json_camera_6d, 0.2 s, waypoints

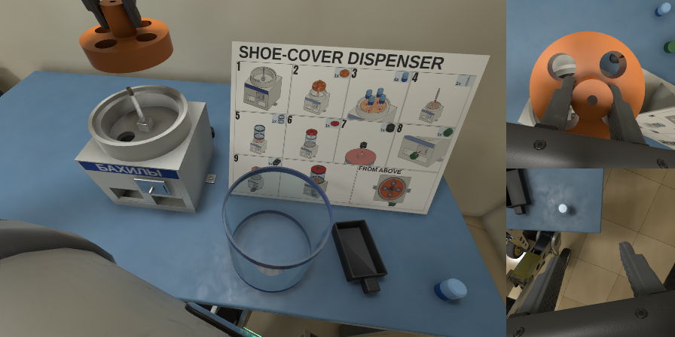R 404 94 123, -4 39 92, 99 -11 9, 60. L -198 -224 344, -5 33 94, 99 -11 9, 34. Base. Head 24 52. Camera 448, 0 -62 -79
{"right": {"position": [0.404, 0.094, 0.123], "rotation": [-0.136, -0.913, 0.384, 0.990, -0.110, 0.088], "gripper": 0.060}, "left": {"position": [-0.198, -0.224, 0.344], "rotation": [-0.132, -0.939, 0.318, 0.990, -0.109, 0.088], "gripper": 0.034}, "base": [0.000, 0.000, 0.000], "head": [0.419, 0.907]}

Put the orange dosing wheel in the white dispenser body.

{"right": {"position": [0.404, 0.094, 0.123], "rotation": [-0.136, -0.913, 0.384, 0.990, -0.111, 0.087], "gripper": 0.060}, "left": {"position": [-0.198, -0.190, 0.315], "rotation": [-0.261, -0.917, 0.301, 0.961, -0.217, 0.172], "gripper": 0.024}, "base": [0.000, 0.000, 0.000], "head": [0.419, 0.906]}
